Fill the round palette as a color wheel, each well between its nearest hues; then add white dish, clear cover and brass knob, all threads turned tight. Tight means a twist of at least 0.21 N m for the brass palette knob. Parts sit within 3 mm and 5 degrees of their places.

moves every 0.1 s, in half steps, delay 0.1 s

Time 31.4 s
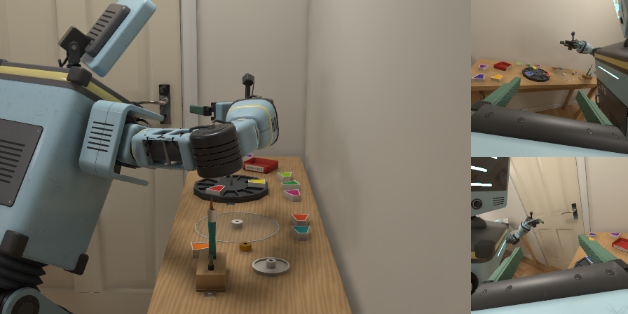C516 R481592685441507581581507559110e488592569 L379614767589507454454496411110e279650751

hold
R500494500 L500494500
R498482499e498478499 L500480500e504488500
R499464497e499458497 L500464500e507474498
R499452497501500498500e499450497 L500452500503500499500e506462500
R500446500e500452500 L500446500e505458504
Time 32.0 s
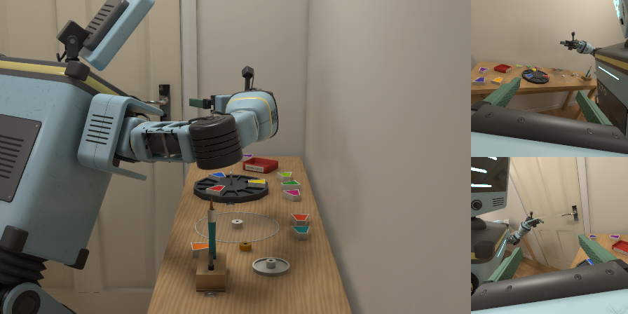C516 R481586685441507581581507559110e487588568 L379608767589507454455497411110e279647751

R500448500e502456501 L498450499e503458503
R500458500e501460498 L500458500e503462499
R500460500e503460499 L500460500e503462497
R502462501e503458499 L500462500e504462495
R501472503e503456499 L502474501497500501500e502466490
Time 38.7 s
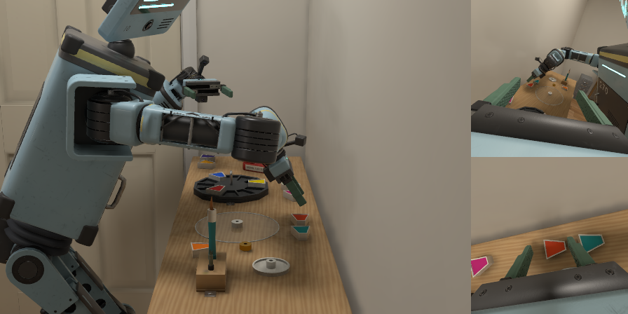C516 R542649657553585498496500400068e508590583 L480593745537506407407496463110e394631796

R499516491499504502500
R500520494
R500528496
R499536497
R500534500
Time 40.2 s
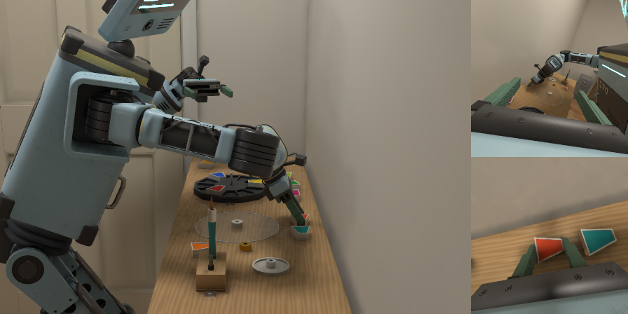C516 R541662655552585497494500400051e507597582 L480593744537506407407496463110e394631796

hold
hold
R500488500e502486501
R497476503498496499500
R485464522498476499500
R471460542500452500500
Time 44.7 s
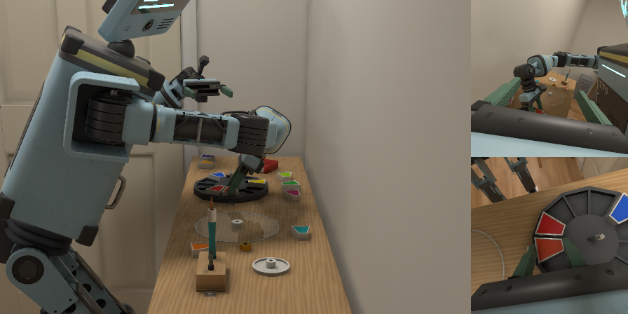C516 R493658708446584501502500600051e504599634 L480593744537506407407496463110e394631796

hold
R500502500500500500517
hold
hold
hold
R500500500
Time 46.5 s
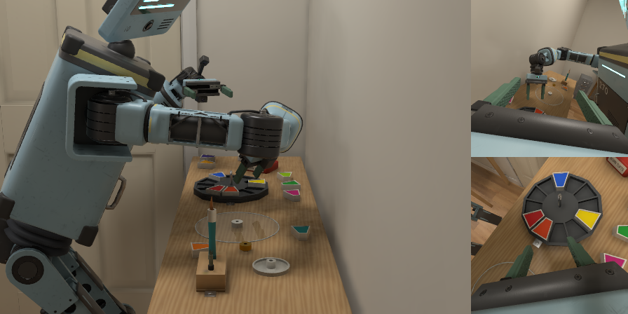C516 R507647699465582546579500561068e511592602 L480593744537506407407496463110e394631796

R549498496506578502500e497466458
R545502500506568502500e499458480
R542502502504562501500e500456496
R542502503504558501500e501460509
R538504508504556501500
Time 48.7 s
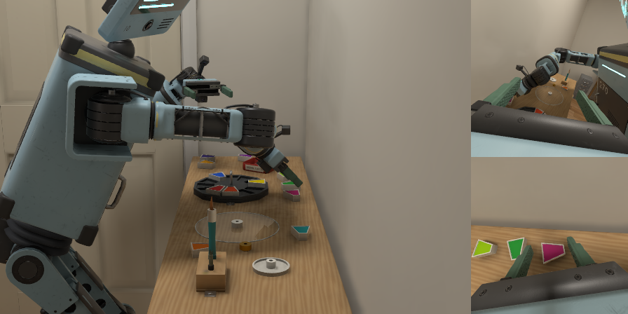C516 R542652709565574517526500403068e508593625 L480593745537506407407496463110e394631796

R503538499
R501534498
R500528500
R500520500
R500510500
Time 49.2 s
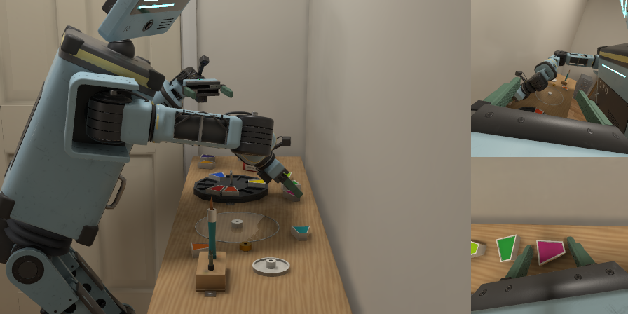C516 R543661708566574516523500403068e507598626 L480593744537506407407496463110e394631796

hold
hold
R500500500499500502471
hold
hold
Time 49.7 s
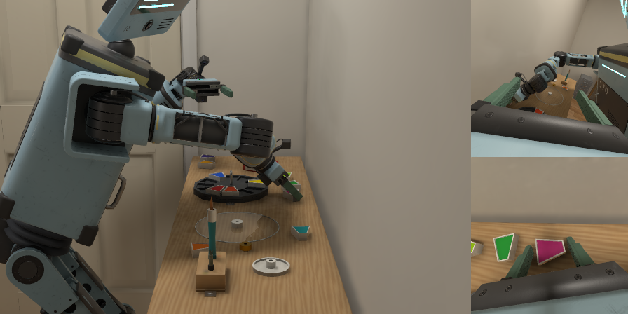C516 R543663708565574515523500403059e507599627 L480593744537506407407496463110e394631796

hold
hold
hold
R500488500
R495472502500498500500
R474448505500478500500
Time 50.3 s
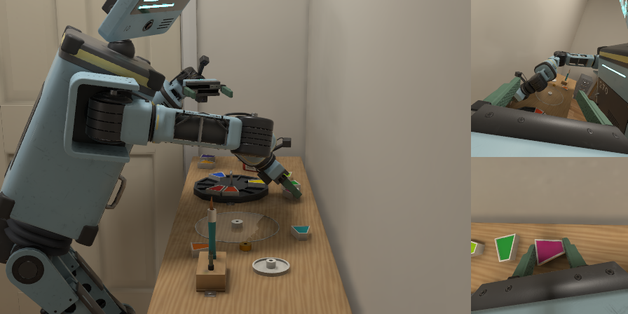C516 R543661709565574516523500403051e507599626 L480593745537506407407496463110e394631796

R448434512500456500500e517450457
R427436516500438500500e516448448
R409450518498426499500e512456447
R400464519500418500500e509464445
R398476520499416502500e505468459
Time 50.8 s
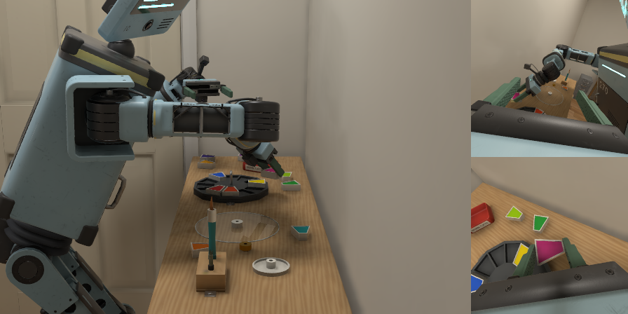C516 R525645713549574546569499427051e510587616 L480593744537506407407496463110e394631796

R396482517499416502500e503466471
R393490516499416502500e500462483
R396498513499420502500e497460501
R401506511499424502500e495450517
R411514508499432502500e493456534
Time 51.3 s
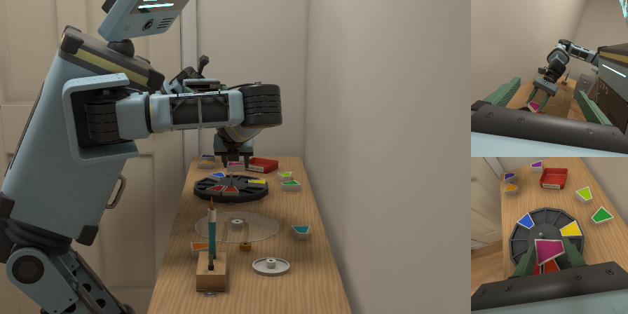C516 R496642718503574567600500496051e511577610 L480593744537506407407496463110e394631796

R422520508500442500500e495482535
R429526506500448500500e501532526
R445532502500456500500
R468538500502468501500
R485536500502482501500
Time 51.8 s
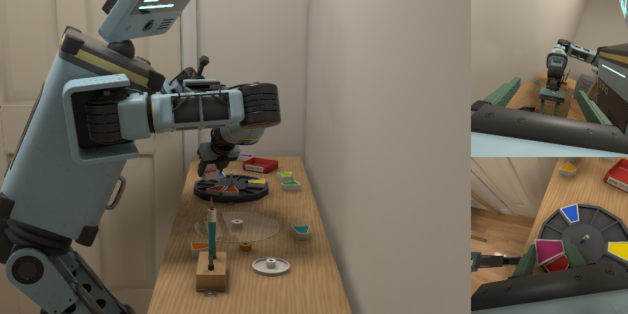C516 R478649720470574560590500544051e510579617 L480593745537506407407496463110e394631796

R494528500
R500516500
R500510500
hold
hold
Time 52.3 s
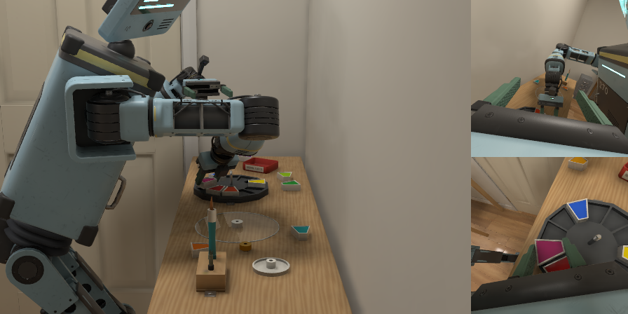C516 R476655720467574559587500549051e510586617 L480593744537506407407496463110e394631796

hold
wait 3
R503502503
R505502504500502500500
R503504503
R503506503500502500500
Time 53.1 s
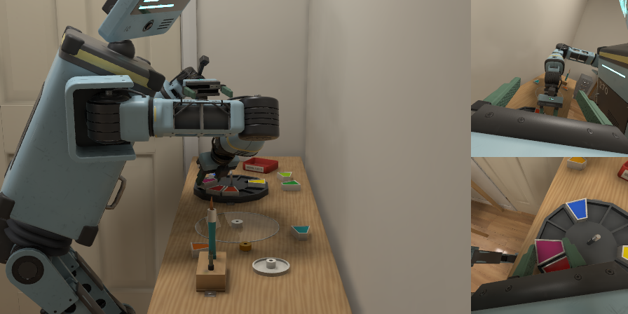C516 R477655720468574559588500548051e510586618 L480593745537506407407496463110e394631796

R501510503
R500512500
R500514500
R500514500
hold
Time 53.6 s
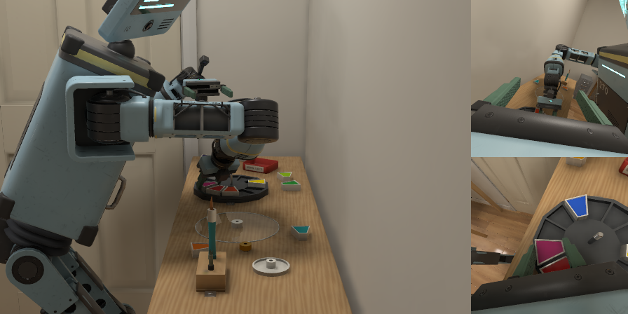C516 R477658720468574559588501547051e510588618 L480593744537506407407496463110e394631796

R500502500
hold
hold
R500502500500500500517
hold
hold
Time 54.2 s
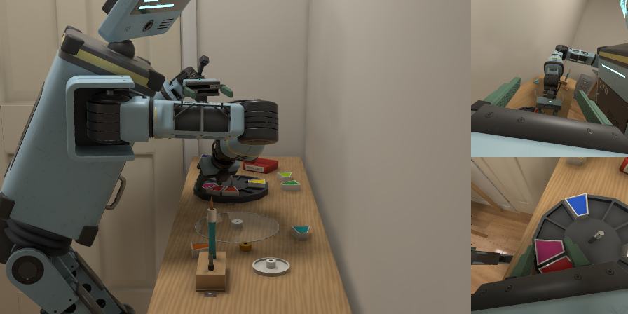C516 R477659720468574559588501547065e510589618 L480593745537506407407496463110e394631796

hold
hold
hold
R498492499 L520518504506492502460
R500480496 L545540505511480504460
R512462475498502499500 L572562509518466509460
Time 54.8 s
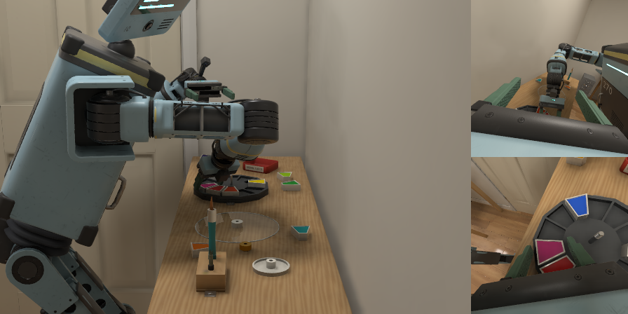C516 R477657720468574559588501547068e510588618 L483596745541509409409496458101e394631796

R523452447498504499500 L589578514525456514474
R531454426497506497500e505452422 L592578517528450517500
R535462415497508497500e499456414 L588576517526448521500
R532470424496508499500e495470419 L581572519524450522500
R523480440e493484437 L574566518519452523500
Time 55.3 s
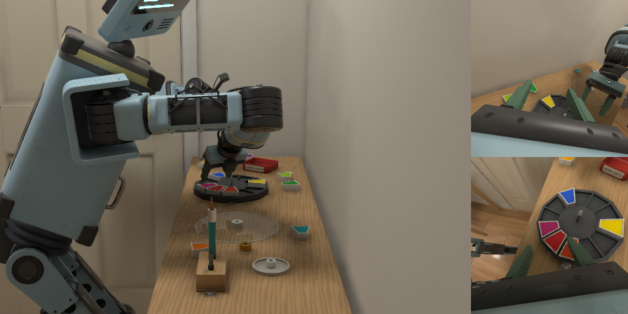C516 R484646703473576559591500542068e511578602 L506616749570536439435497424068e396623801

R517484457498502499500e492488454 L574566518518452524500e568506490
R510492474 L578576520516448530500
R505496487 L581580523514444531500
L582584521511444532500
L575584517507450531500
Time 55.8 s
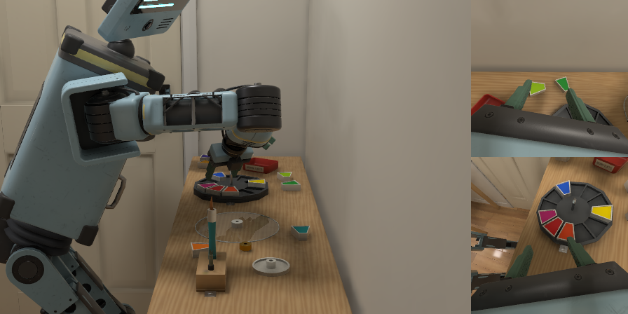C516 R488643694474577559591500541068e509575590 L528637754576562482478498403068e417628795

L560574513505460526500
R500500500500502500500 L539558509503470519500
R500500500 L521536506501482509500
L507518503500492504500
L502506501
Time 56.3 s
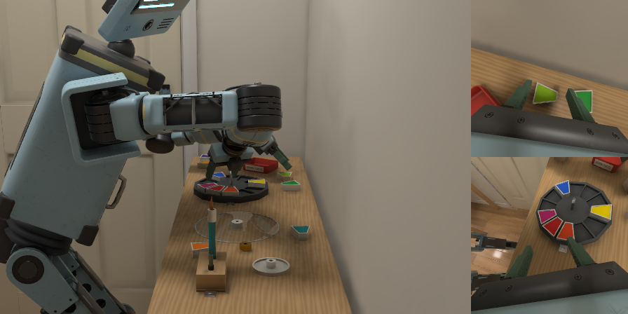C516 R488643694474577559592500540068e509575590 L540652756566575504506500400068e434634782

hold
hold
L500500500
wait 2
L497512501
L497524501
L497530501
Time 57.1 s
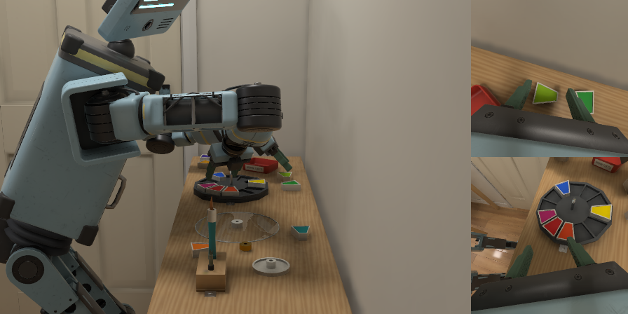C516 R488643694474577559592500540068e509575590 L540654756566575504506500400068e435635781

L498528499
L498522499
L500516500500498500500
hold
hold
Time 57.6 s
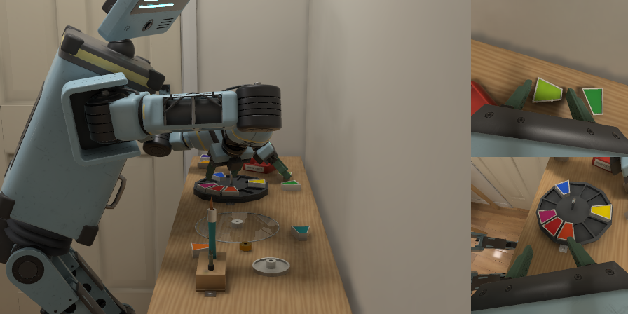C516 R488643694474577559592500540068e509575590 L539660757566575505507500400068e433637780

L500500500
L500500500500500500470
hold
hold
hold
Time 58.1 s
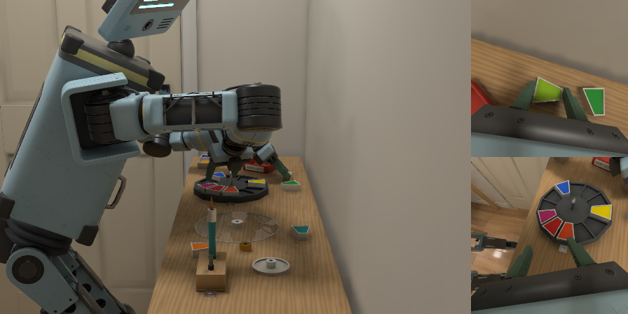C516 R488643694474577559592500540068e509575590 L539660757566575505507500400051e433637780

hold
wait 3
L500488500
L497476497500504500500
L481460484500524500500
L460450469500546500500
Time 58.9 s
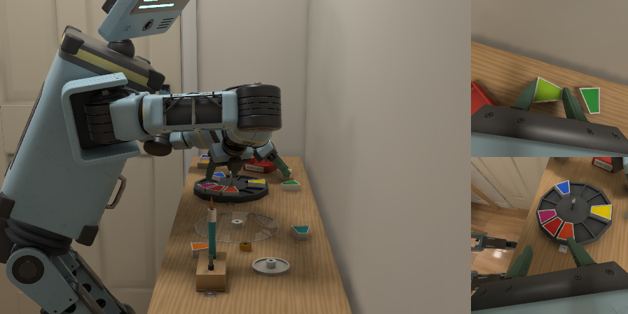C516 R488643694474577559592500540068e509575590 L539657756566575502503500400051e433636781

L446456457500566500500
L438468450500580500500
L434480448497586501500
L432488450497586501500
L435498453500576500500
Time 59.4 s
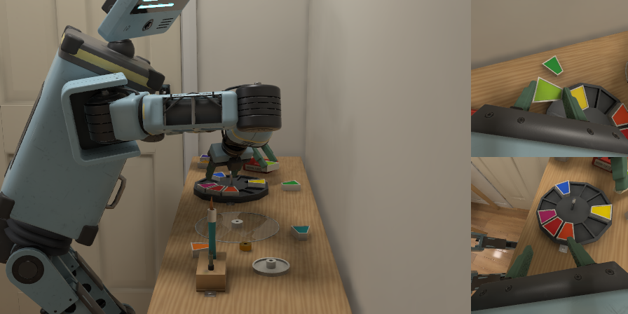C516 R488643694474577559592500540068e509575590 L523648743552576460440500420051e425627792

L443506460500562500500
L460510476499540502500
L480512490499522502500
hold
hold
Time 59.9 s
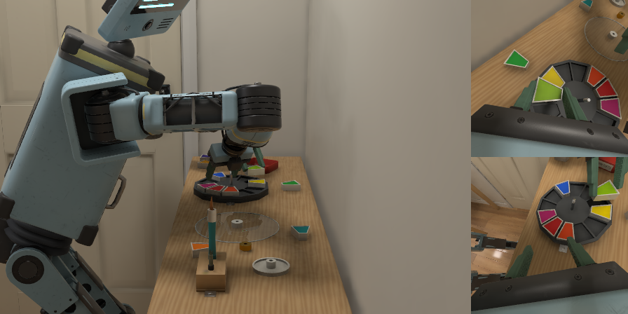C516 R488643694474577559592500540068e509575590 L512650736532575442412500452051e424626794

hold
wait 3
L500508500
L500518500
L500524500
L500522500
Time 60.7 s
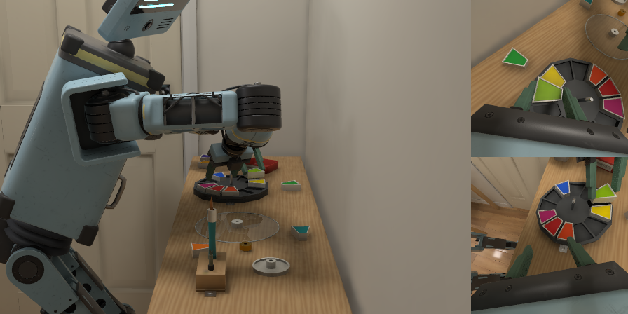C516 R488643694474577559592500540068e509575590 L512652736531576443413500452051e424626794

L500518500
L500514500
L500514500
L498514499
L498516499
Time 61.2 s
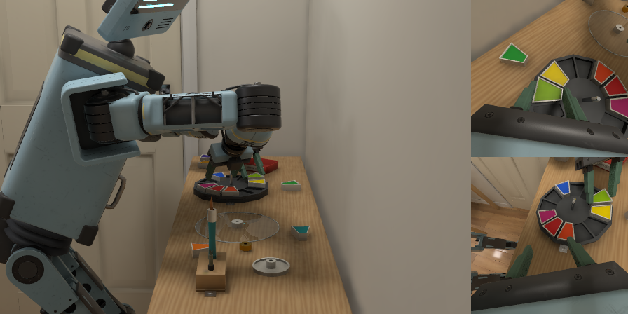C516 R488643694474577559592500540068e509575590 L512656736532575443413500451051e422628793

hold
hold
L501504498499500502517
hold
L501502498500500500500
hold
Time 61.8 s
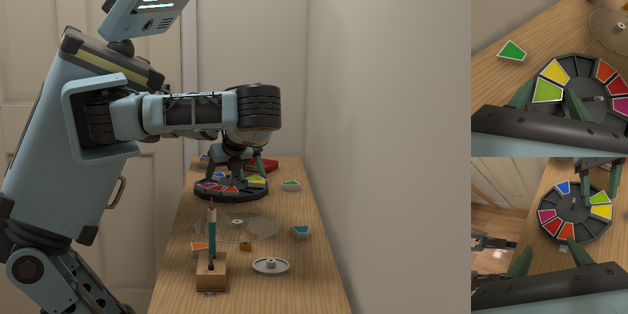C516 R488643694474577559592500540068e509575590 L512658736531575442413499451068e422629793

L499498502
hold
hold
hold
L500488500
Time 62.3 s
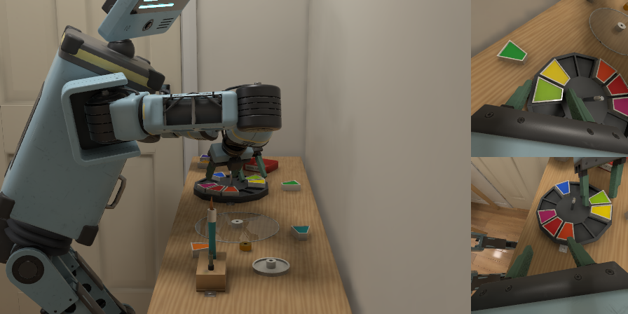C516 R488643694474577559592500540068e509575590 L512658736532575442413500451068e422628793

L505476498
L528458494500504500500
L556448490500512500500
L583466485502520501500
L600490481502526501500
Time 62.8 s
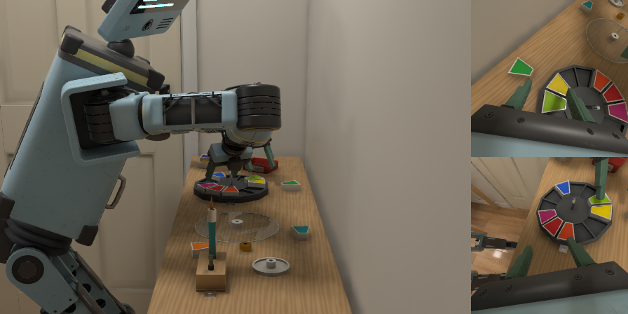C516 R488643694474577559592500540068e509575590 L520648735528575441410500457068e430626791

L593508483501524498500
L573518488501518498500
L543522493500510500500
L520516497
L506510500503500499500
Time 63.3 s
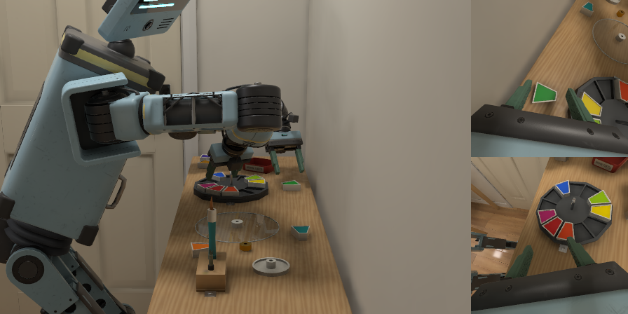C516 R488643694474577559592500540068e509575590 L539651731517575437404499473068e454621776

hold
hold
hold
hold
L499514502
L499526502
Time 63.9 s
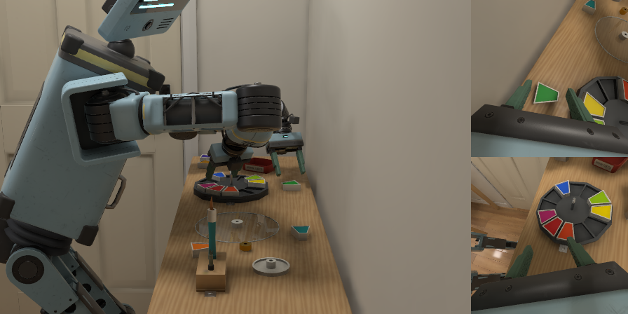C516 R488643694474577559592500540068e509575590 L540652731518576438404501473068e454621775

L498532499
L500530500
L500524500
L500516500
L500510500
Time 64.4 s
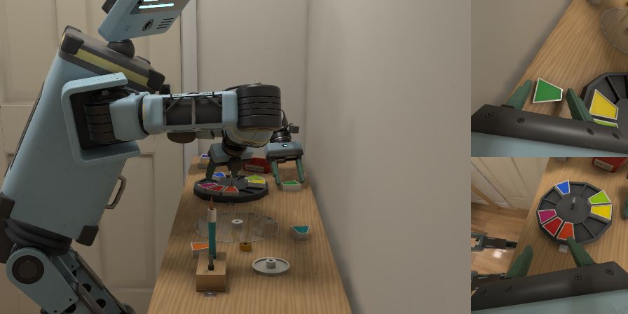C516 R488643694474577559592500540068e509575590 L540659731518576437404500473068e453624774

hold
hold
L499500502500500500471
hold
hold
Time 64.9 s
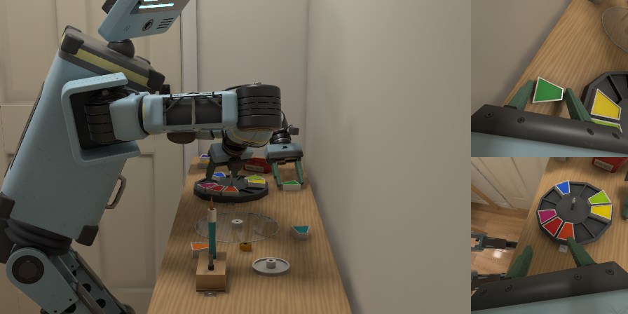C516 R488643694474577559592500540068e509575590 L540660731518576438404500473055e453624774

hold
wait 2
L500486500
L496472500499496502500
L475454509498484499500
L452444518498470499500
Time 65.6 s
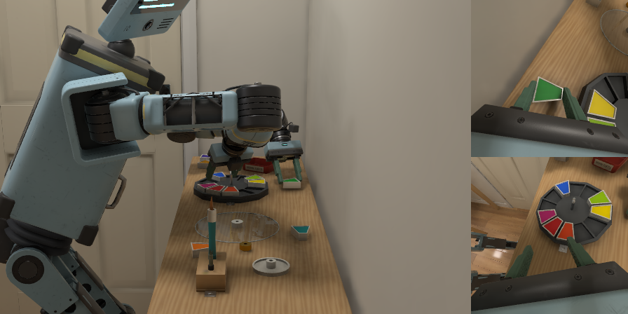C516 R488643694474577559592500540068e509575590 L539657731518576438404500472051e453623775

L434450526500460500500e414514565
L423466528500452500500
L416478529497446501500
L408488533497442501500
L408502531500444500500
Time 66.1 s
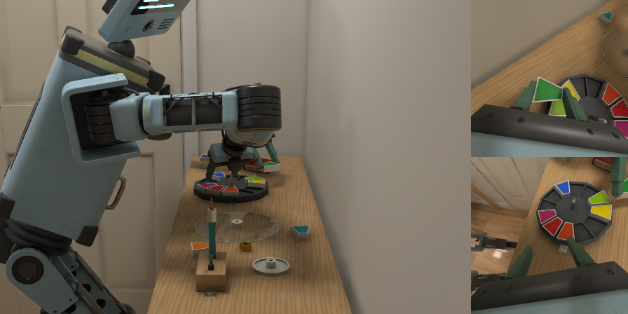C516 R488643694474577559592500540068e509575590 L521647739542576450423500436051e428625793

L429518522500460500500
L456526513497476501500
L483528506
L497524501500498500500
L501518498
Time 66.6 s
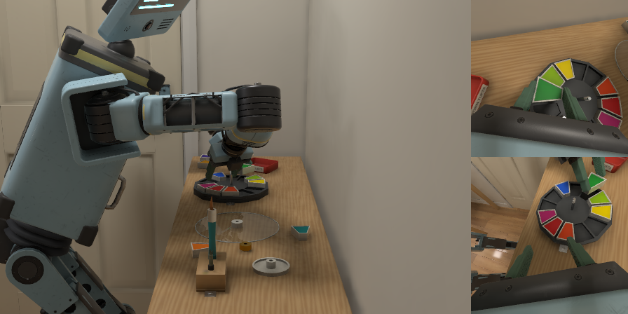C516 R488643694474577559592500540068e509575590 L505651744556576466448500415051e408623800

L500510500
hold
hold
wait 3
L500504500500498500500
L500508500
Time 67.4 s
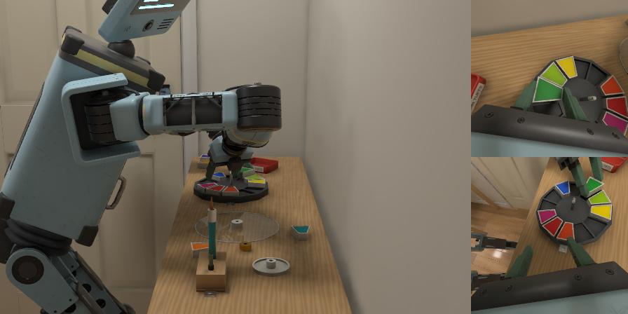C516 R488643694474577559592500540068e509575590 L505654744556576466448500415051e407624799

L499510497
L500512500
L500514500
L500516500
hold
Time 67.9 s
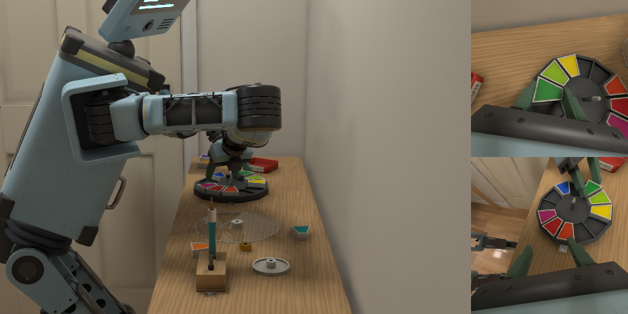C516 R488643694474577559592500540068e509575590 L505657744556576466449500414051e407626799

hold
L500502500499500502517
hold
hold
hold
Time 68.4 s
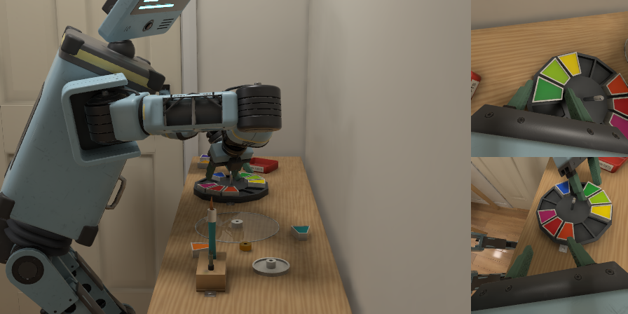C516 R488643694474577559592500540068e509575590 L505658744556576466449499414068e407626799

hold
hold
L500488500
L500474504500496500500
L503458531502482501500
L506450562501464503500
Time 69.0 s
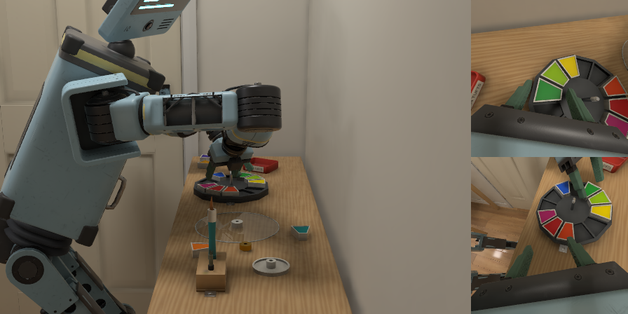C516 R488643694474577559592500540068e509575590 L505654745556576468451499413068e407625799

L508458589502444505500
L508474604502430505500
L507486608502424505500
L504494605500420506500
L503500602500420506500
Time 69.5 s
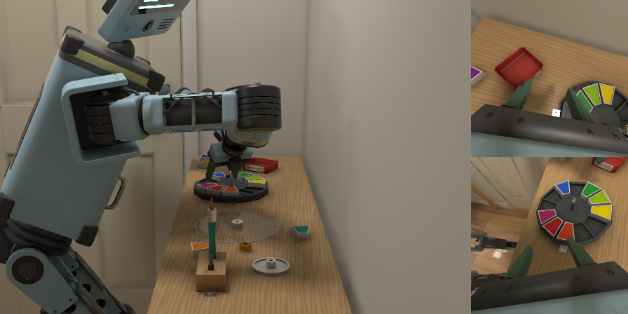C516 R488643694474577559592500540068e509575590 L507646771561579505509500400068e406621801

L502502604500418506500
L499506601498418506500
L497510600496418505500e542506486
L497514600496422505500e543480500
L495516599496426505500e543460510
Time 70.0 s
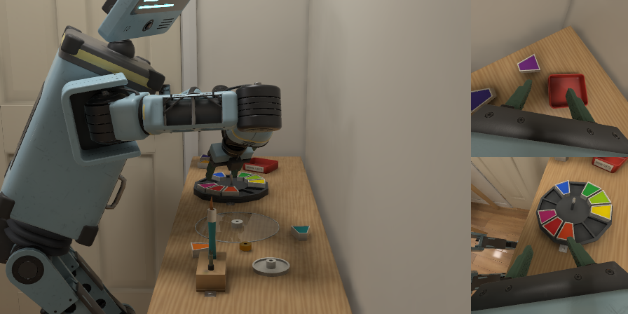C516 R488643694474577559592500540068e509575590 L507647799537583542576499435068e415624798

L496518587497436503500e537460510
L496518571497450501500e530468505
L498516544499470502500e518480503
L499512519500486500500e510490502
L500506504500494500500
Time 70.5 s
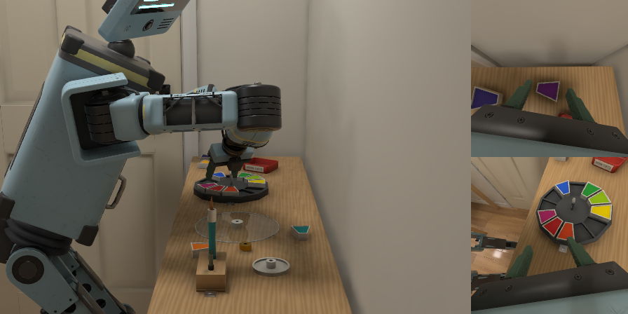C516 R488643694474577559592500540068e509575590 L506652818512585552597500477068e423616800

hold
hold
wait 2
L502512501
L502526501
L500532500
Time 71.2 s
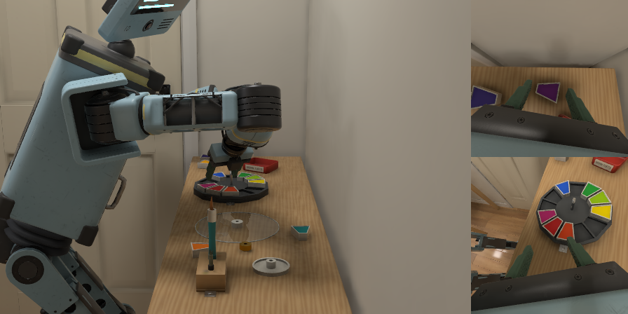C516 R488643694474577559592500540068e509575590 L506653818512585552598500478068e424616800

L498530499
L500524500
L500518500
L500510500
hold
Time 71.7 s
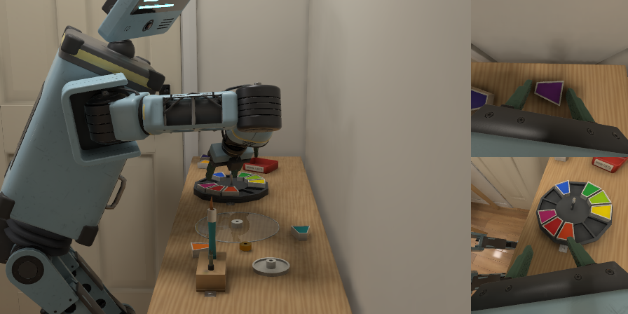C516 R488643694474577559592500540068e509575590 L506660818511585552598500478068e423618799

hold
L500500500500502500471
hold
hold
hold
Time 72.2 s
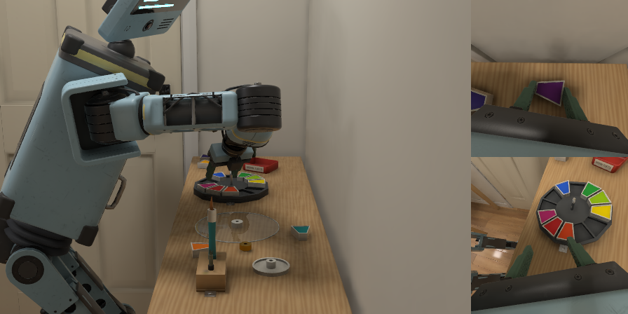C516 R488643694474577559592500540068e509575590 L506661818512585552597500477051e423618799

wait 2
L500488500
L501472496500502500500
L507446483500520500500
L512428464500542500500
L516426442500558500500
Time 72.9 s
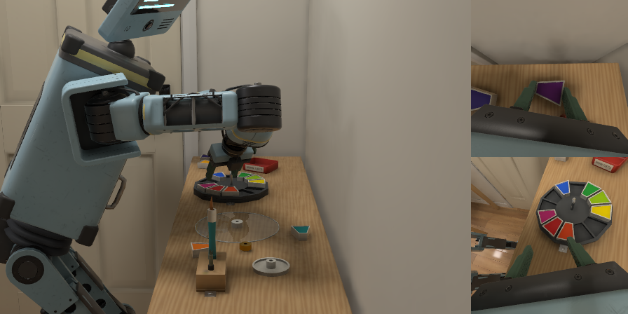C516 R488643694474577559592500540068e509575590 L507655817515585551596500471051e422616800

L519440424498568499500
L515456412498574499500
L511468406500578500500
L504480403500580500500
L498490402497580501500
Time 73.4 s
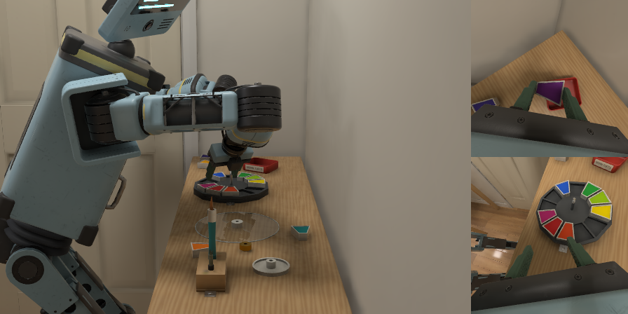C516 R488643694474577559592500540068e509575590 L511639796543585532559500419051e416610804

L490498404497580501500
L484502404500580500500
L477506405500580500500
L469510408498582499500
L463514413497582501500e490492505
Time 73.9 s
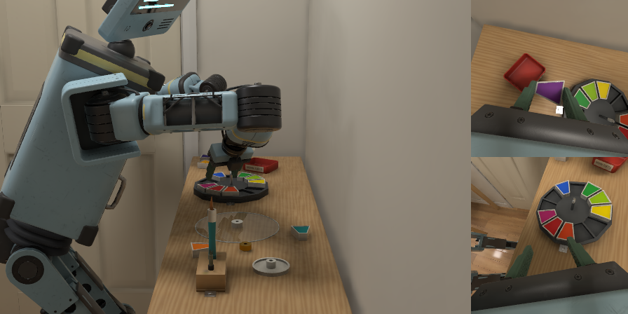C516 R488643694474577559592500540068e509575590 L507638769552585493486501401051e411607806

L456516414499582502500
L451516416500580500500
L444520418497578501500
L436520423497578501500
L430520425500576500500
